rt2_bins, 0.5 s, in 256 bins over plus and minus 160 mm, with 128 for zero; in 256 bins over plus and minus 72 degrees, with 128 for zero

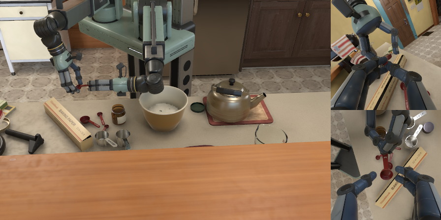R 557 240 171, -17 26 -95, 85 53 0, 40, tips 0 -29 145, 12 28 146, -12 28 146. L 527 293 177, 55 -82 -13, -71 -38 -59, 0, tips 0 6 144, 12 -5 146, -12 -1 145. Camera 1155 1197 895, -60 -51 -61, -65 76 1

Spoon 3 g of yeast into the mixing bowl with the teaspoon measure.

0 127 120 147 129 129 128 172 128 128 128 128 128 128 128 128 128 128 128 128 128 128 128 255 128 128 128 128 128 128 128 128 128
